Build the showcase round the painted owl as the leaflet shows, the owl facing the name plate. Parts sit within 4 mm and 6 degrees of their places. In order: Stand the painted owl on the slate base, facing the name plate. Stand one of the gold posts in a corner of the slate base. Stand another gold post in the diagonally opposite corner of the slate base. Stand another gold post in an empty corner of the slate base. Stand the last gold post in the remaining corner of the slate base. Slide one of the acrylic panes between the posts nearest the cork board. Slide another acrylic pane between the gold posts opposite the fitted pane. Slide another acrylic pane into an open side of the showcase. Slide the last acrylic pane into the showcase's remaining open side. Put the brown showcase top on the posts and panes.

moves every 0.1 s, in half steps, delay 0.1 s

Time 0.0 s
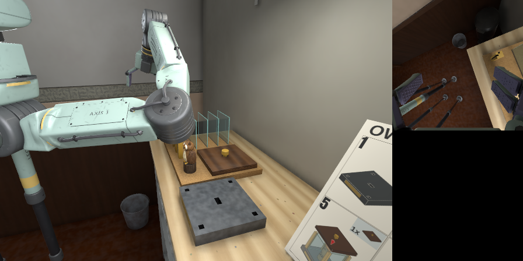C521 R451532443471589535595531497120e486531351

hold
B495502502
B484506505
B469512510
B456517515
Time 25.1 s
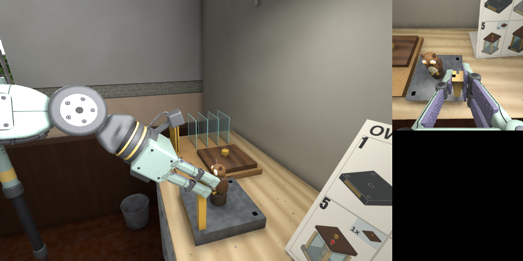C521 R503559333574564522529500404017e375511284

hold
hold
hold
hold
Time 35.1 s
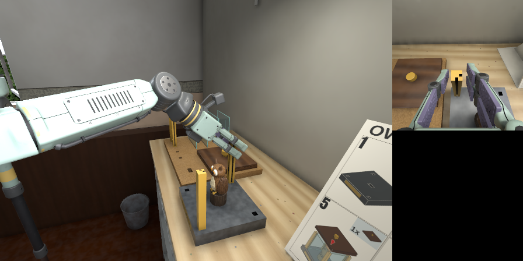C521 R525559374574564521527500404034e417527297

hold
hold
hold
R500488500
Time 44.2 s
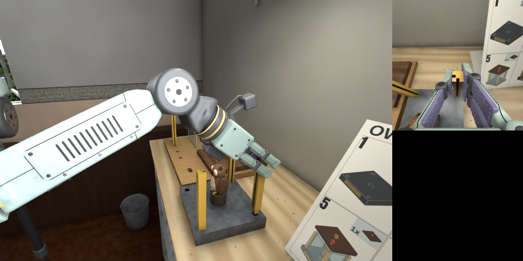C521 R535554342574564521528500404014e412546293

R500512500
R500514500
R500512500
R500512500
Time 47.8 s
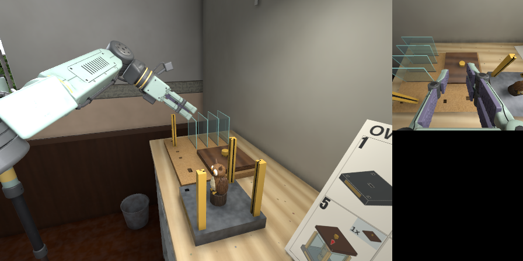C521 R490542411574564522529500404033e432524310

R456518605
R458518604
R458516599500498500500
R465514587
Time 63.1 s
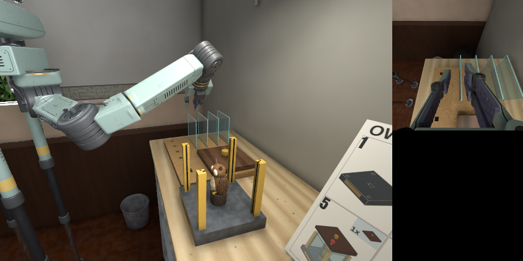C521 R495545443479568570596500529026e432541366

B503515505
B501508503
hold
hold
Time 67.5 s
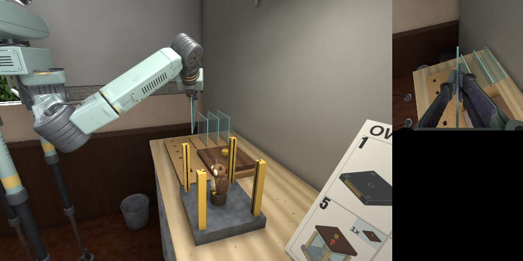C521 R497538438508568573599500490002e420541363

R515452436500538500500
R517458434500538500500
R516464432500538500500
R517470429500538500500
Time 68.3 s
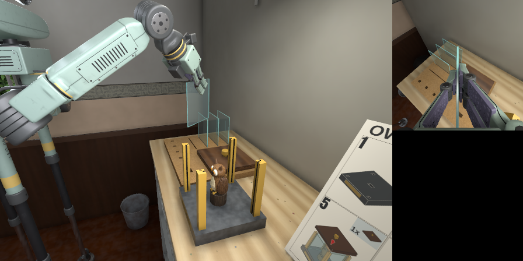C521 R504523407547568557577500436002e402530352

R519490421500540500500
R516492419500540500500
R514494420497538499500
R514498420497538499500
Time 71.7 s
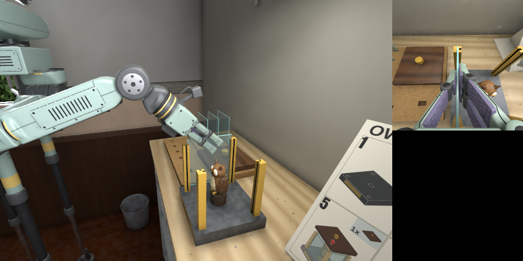C521 R510556370571568520527500404002e382542345

R498516501
hold
hold
hold
R500498500500500500520
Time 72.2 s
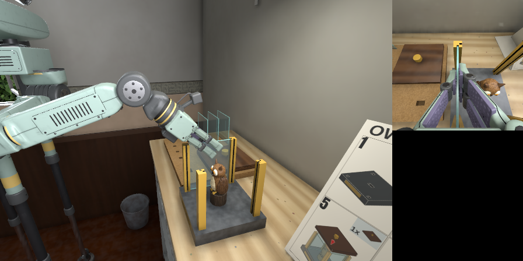C521 R510559370570568520527500404002e381544345

hold
hold
hold
hold
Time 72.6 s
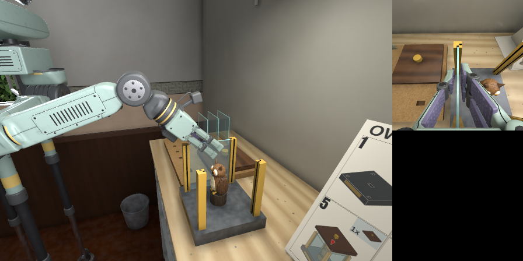C521 R510558370571568520527500404016e381544345

hold
hold
hold
R500488500
R502472499
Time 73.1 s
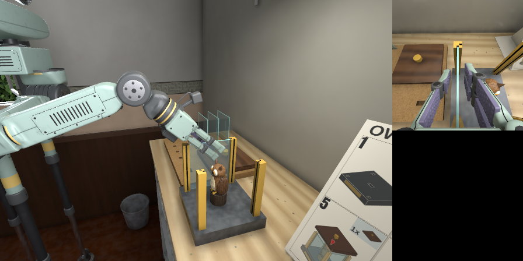C521 R510558370570568520527500404026e381544345

R504446501500490500500
R509428503500480500500
R518416509500470500500
R525418519500464500500
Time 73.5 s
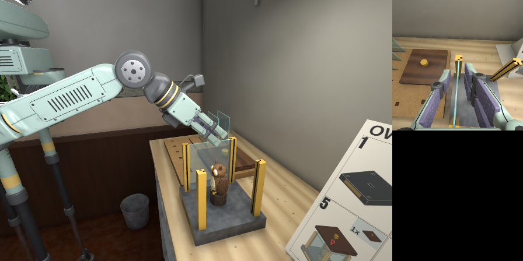C521 R512544370567568529539500408026e387537346

R528424535500462500500
R525432551500464500500
R518444568500464500500
R512456578499462498500
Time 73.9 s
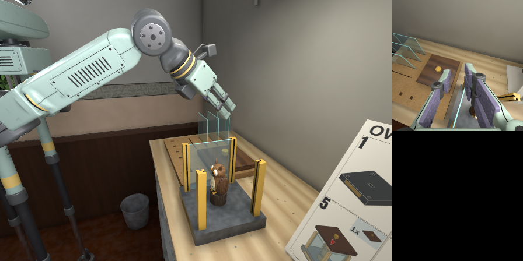C521 R517531378559568544560500420026e398531350

R507470586499462498500
R503482589500462500500
R500492590500464500500
R498498593500462500500
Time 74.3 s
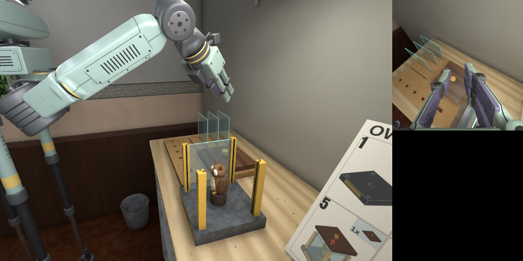C521 R518525396545568558579500439026e410527357

R495508590500464500500
R495516590500462500500
R493526588500462500500
R493532584501462502500
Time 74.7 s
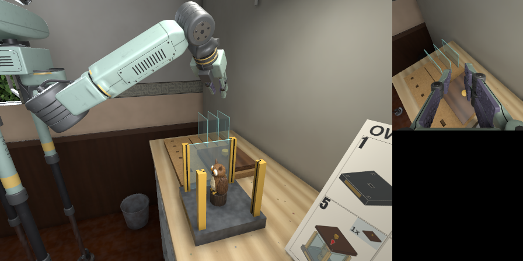C521 R518527415528568568593499463026e420528364

R490538581501464502500
R485542578500462500500
R481546573500462500500
R478550574500462500500
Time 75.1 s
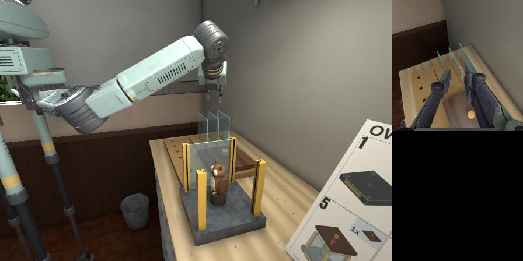C521 R515537434506568573600500492026e431533373

R473552572500462500500
R471550568500464500500
R470548562500466500500
R469544554500470500500
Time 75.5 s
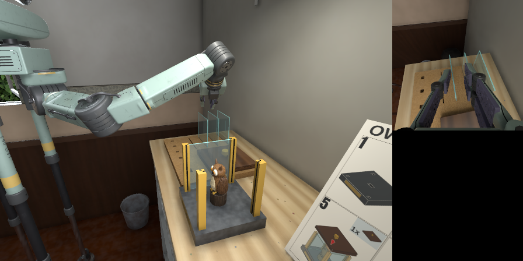C521 R510546446489568572599500515026e436537379

R476534541500478500500
R483522526500486500500
R491510511
hold
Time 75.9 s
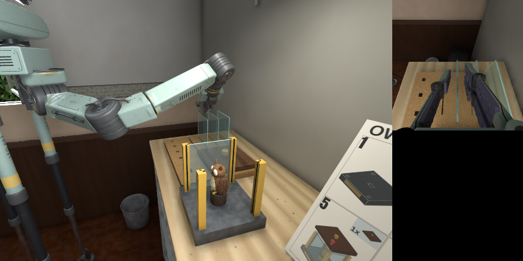C521 R506552454479568570596500530026e439541383

hold
hold
R500510500
R500524500
R500546500
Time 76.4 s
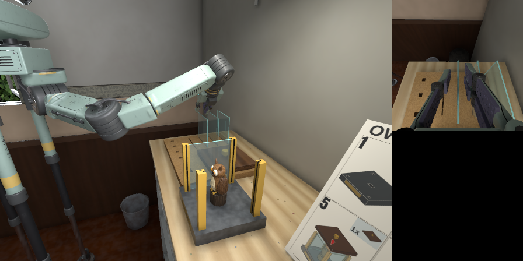C521 R505555454479568570596500529026e438543383

R502558499
R502552499
R500536500
R498516501
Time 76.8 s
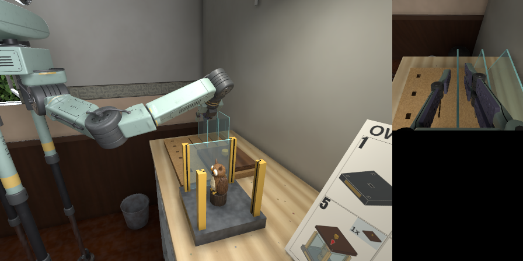C521 R506565454479568570596500529026e437548382

hold
hold
R500500500500500500474
hold
hold
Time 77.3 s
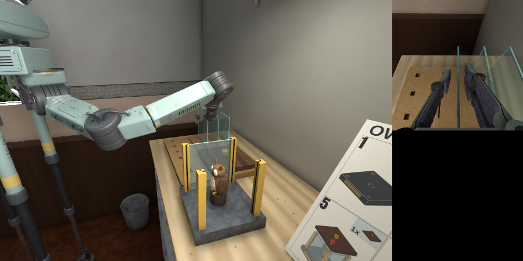C521 R505565454479568570596500529024e437549382

hold
hold
hold
hold
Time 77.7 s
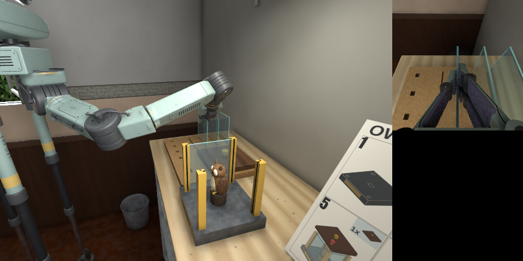C521 R505565454479568570596500529002e437549382

hold
hold
hold
R500486500
R501472497
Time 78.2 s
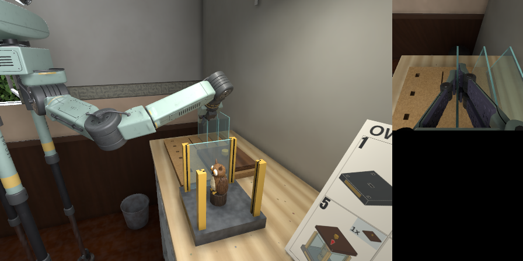C521 R505565454479568570596500529002e437549382

R502450493500504500500
R503436484500512500500
R508420466500524500500
R511412448500534500500
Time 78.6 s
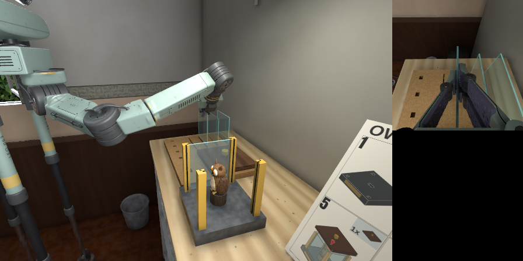C521 R506557453481568570597500526002e437544381

R513414435500538500500
R514418426500538500500
R514422420500540500500
R515428415502540499500
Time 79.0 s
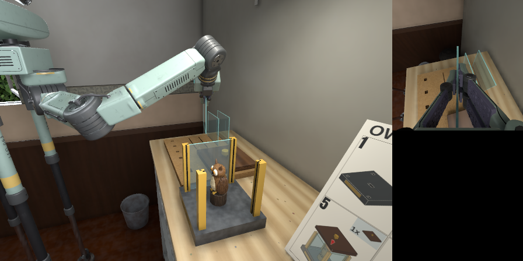C521 R509537438502569573600500497002e428534370

R515438409502540499500e457462459
R514448407500538500500e457464463
R512458401500538500500e455470464
R513468395500538500500
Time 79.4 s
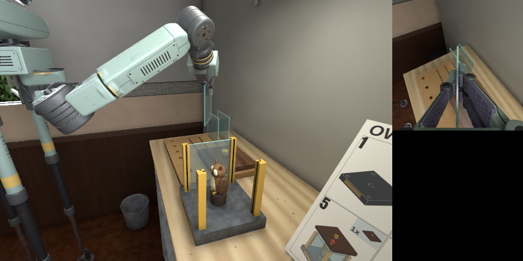C521 R511526422520568570596500473002e421528364

R512478393500538500500
R514484393500540500500
R514488393500540500500
R515490388500540500500
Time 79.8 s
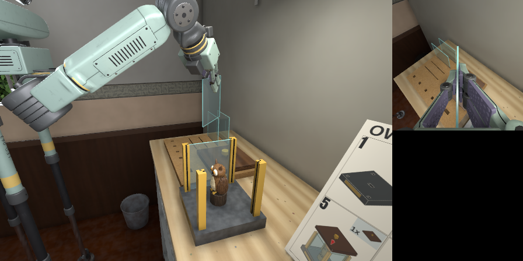C521 R513520400538568562585500447002e412525358

R515492390500538500500
R515494390500538500500
R515498388498540501500
R513502391497540499500
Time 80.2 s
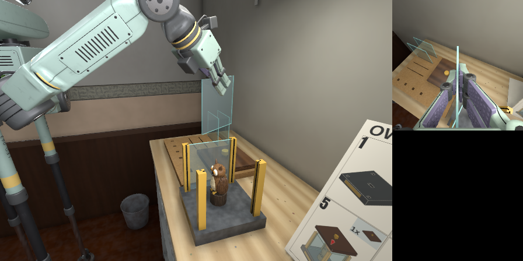C521 R516519377554568549567501426002e405522354

R513506389497540499500
R511508391500538500500
R511510396500538500500
R508512407500534500500
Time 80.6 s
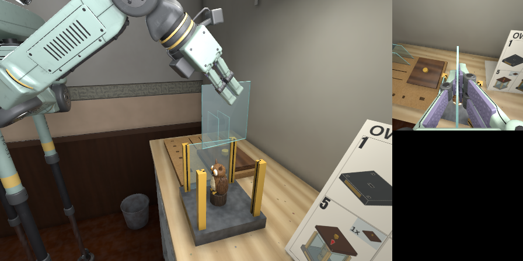C521 R518520354565568532544500410002e400520352

R505510431500524500500
R505506456499512498500
R502502480498506501500
hold
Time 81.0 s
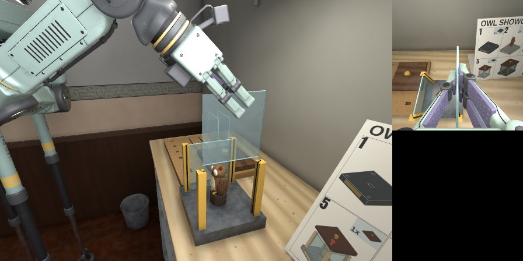C521 R519522339570568520528500404002e399520352

R500498500500500500500
R500500500
hold
hold
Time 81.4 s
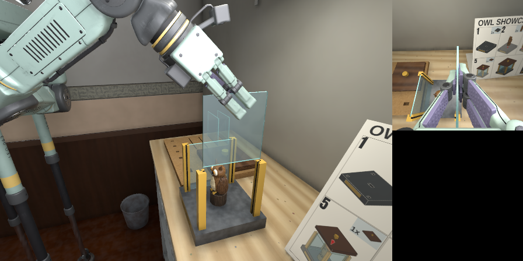C521 R519522338570568520527500404002e399520352

R500504500
R500510500
R500512500500498500500
R500512500
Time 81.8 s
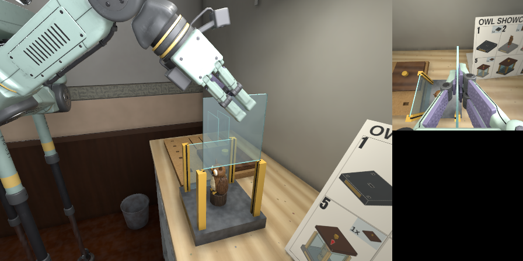C521 R519523338570568520527500404002e399521352

R500512500
R500510500
hold
hold
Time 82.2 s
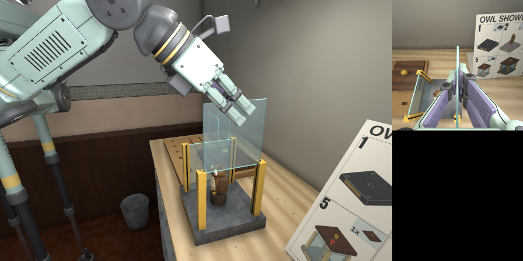C521 R519525338570568520528500404002e399522351

R500500500
R500512500
R500526500
R499548498
R499564498
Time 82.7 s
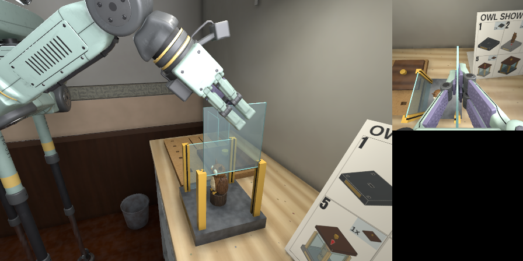C521 R519528338570568520528500404002e398523351

R500576500
R500578500
R500578500
R500572500
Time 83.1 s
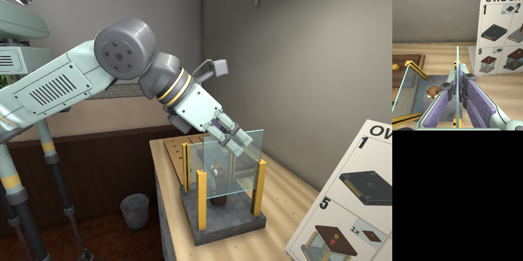C521 R519542338570568520528500404002e395532349

R500564500
R499548498
R500532500
R500526500
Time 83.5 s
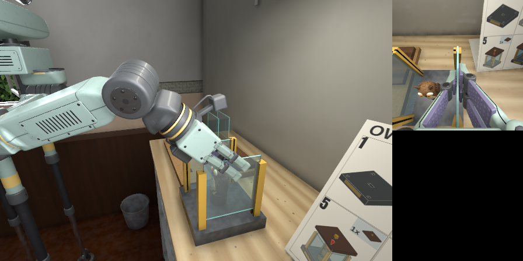C521 R519555338570568520528500404002e393540348

hold
hold
hold
R500500500
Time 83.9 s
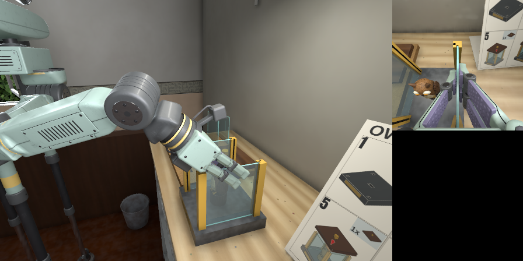C521 R519559338570568520528500404002e392542348

R500500500500500500520
hold
hold
hold
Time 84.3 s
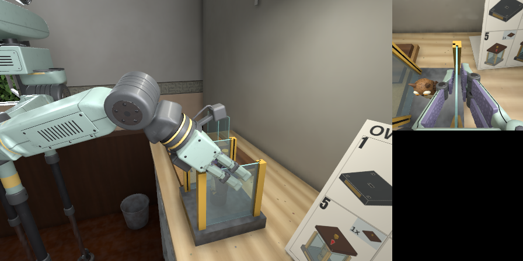C521 R519559338570568520528500404022e392542348

hold
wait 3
R500488500
R500472500500502500500
R505446503500506500500
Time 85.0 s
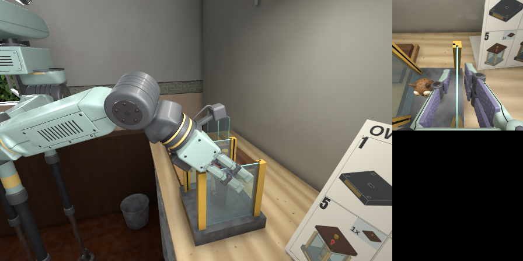C521 R519558338570568520528500404026e392541348

R514424510500514500500
R524418530500524500500
R532422553498532501500
R531446578498536501500
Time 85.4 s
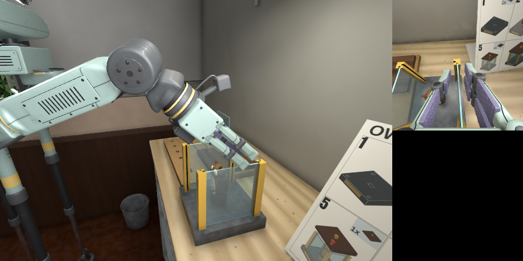C521 R522544340572568513518500402026e394532349

R529466596500538500500
R524490606502538499500
R517500606501538497500
R514508609500538500500
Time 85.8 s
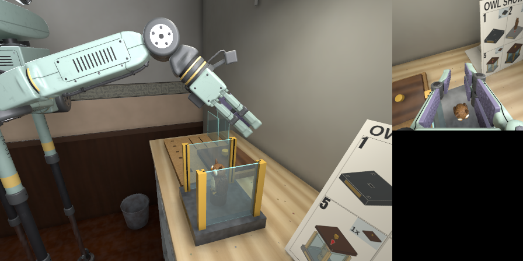C521 R529536361572568491488500401026e399517353

R511510606500538500500
R509514606502538499500e563468547
R505516608502538499500e572478555
R505518608500538500500e578478565
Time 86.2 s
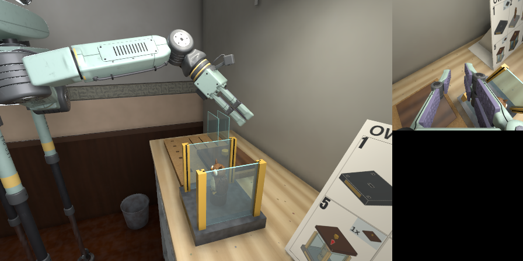C521 R531539384568568472462500407026e412510362

R504520610500538500500
R501522607501538502500
R498524606501538502500
R498524606500538500500
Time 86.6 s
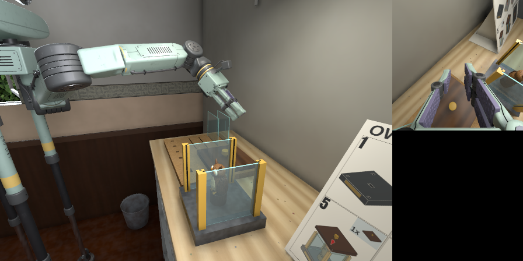C521 R532542404559568457441500419026e425507374

R497524608500538500500
R494524611500538500500
R490524606500536500500
R490522606500536500500
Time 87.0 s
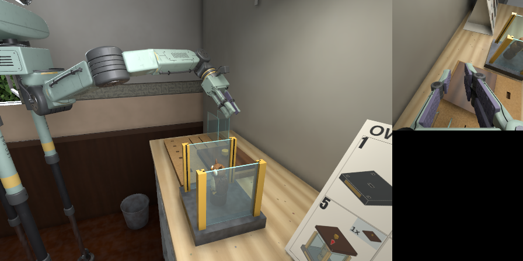C521 R532547426545568442421500438026e441508397

R491520608500538500500
R491516604500534500500e528514638
R493512590500530500500e512508629
R496504566500520500500
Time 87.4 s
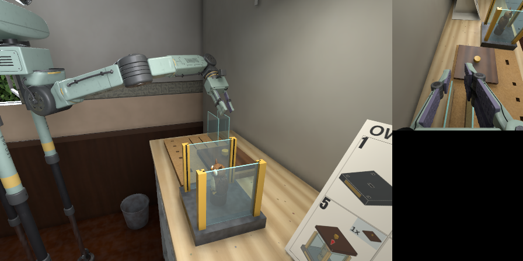C521 R530552448528568433408499461026e450512424

R497502543500512500500
R500502519
hold
R500500500
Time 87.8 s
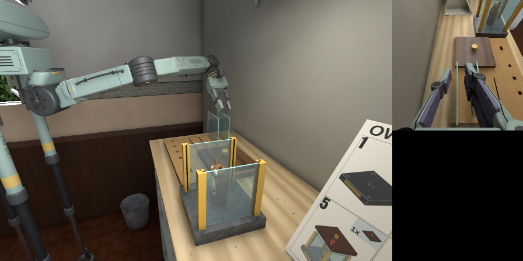C521 R530552458521568430404499471026e451514439

hold
R500502500
R500510500
R500524500e499500496
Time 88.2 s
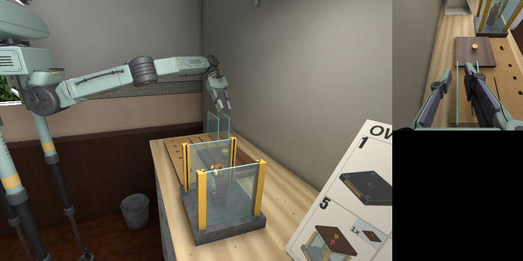C521 R530552458521568430405500470026e451514439

R500546500e501506496
R500558500e503514495
R500554500
R500536500
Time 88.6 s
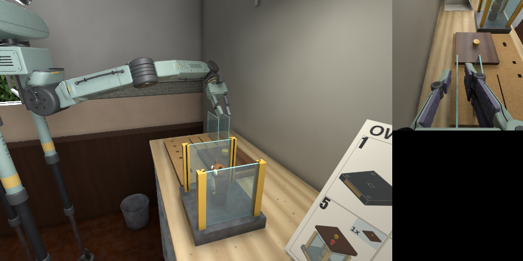C521 R530561458522568430405500470026e452516438

R498518501
hold
R500500500
R500498500502500499474
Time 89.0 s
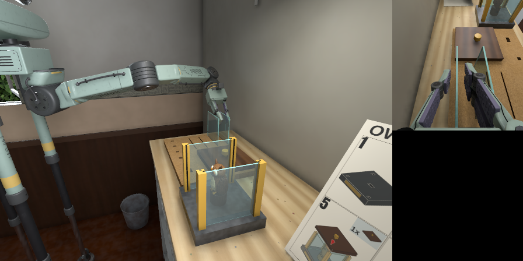C521 R529566458521568430405500470026e452518438

hold
R500500500
hold
hold
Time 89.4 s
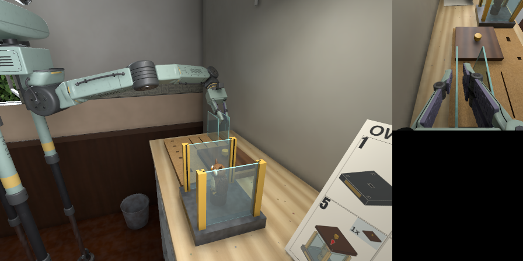C521 R529565458522568430405500470016e452518437

hold
hold
hold
hold
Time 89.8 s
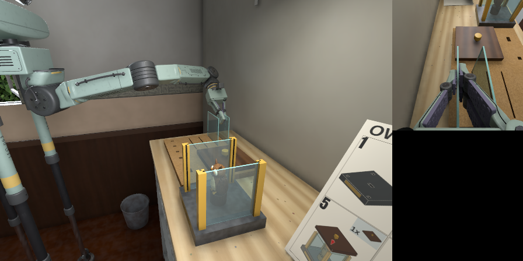C521 R529565458522568430404500470002e452518437

hold
R500488500
R499472498
R501452491
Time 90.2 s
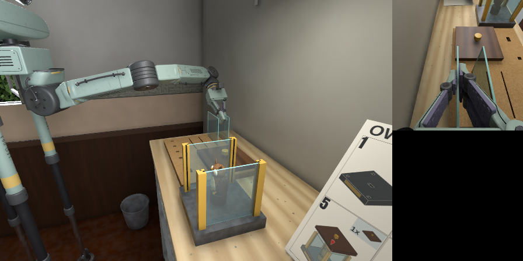C521 R530564458522568430405500470002e452516437

R503440478
R506432454
R510430427
R512432408
